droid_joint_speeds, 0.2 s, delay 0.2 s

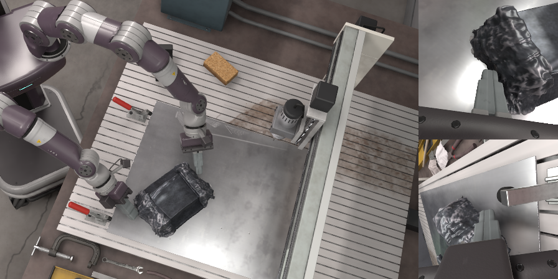R joints -38 54 48 17 -43 17 124, 635 200 25, 69 28 -66, -47 -52 -71, 0. L joints 38 53 17 71 -103 -36 -120, 597 445 27, 68 -20 -71, -30 -95 -1, 0. Torso joints 628. Camera 973 83 1563, -27 26 -93, 47 88 11

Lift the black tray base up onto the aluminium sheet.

[0.06, -0.36, -0.14, 0.56, -0.03, -0.08, -0.01, 1.00, 0.13, -0.21, 0.04, -0.03, -0.31, -0.14, 0.27, 1.00, 0.004]
